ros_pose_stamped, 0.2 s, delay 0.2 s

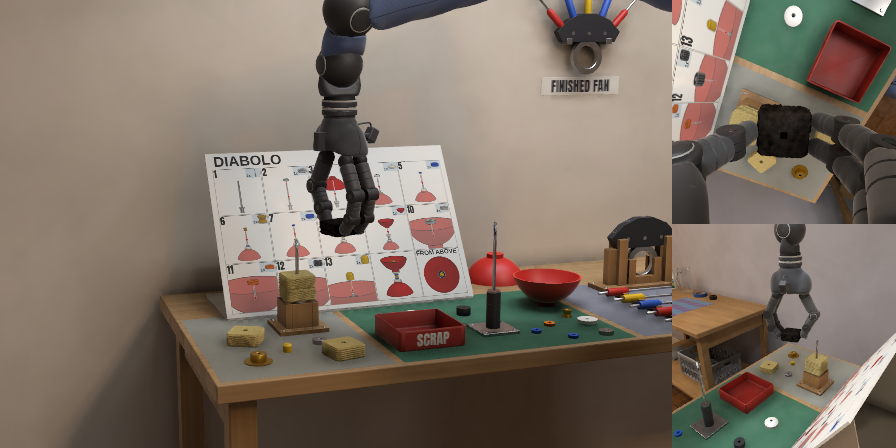R 873 -24 201, 1 -1 -100, -97 23 -2, 52, tips 0 -38 176, 15 36 178, -15 36 178. Camera -181 1271 487, 62 -76 -17, -77 -63 -1
pose: {position: {x: 0.8725, y: -0.0238, z: 0.2012}, orientation: {x: -0.620, y: 0.784, z: -0.008, w: 0.003}}
gripper: {position: 0.0516}
thumb: {thumb_x: 0.0000, thumb_y: -0.0378, thumb_z: 0.1765}
index: {index_x: 0.0152, index_y: 0.0363, index_z: 0.1780}
middle: {middle_x: -0.0152, middle_y: 0.0362, middle_z: 0.1780}

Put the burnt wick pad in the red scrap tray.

pose: {position: {x: 0.7898, y: -0.0502, z: 0.1631}, orientation: {x: -0.720, y: 0.694, z: -0.001, w: -0.001}}
gripper: {position: 0.0370}
thumb: {thumb_x: 0.0000, thumb_y: -0.0296, thumb_z: 0.1748}
index: {index_x: 0.0152, index_y: 0.0301, index_z: 0.1768}
middle: {middle_x: -0.0152, middle_y: 0.0311, middle_z: 0.1767}
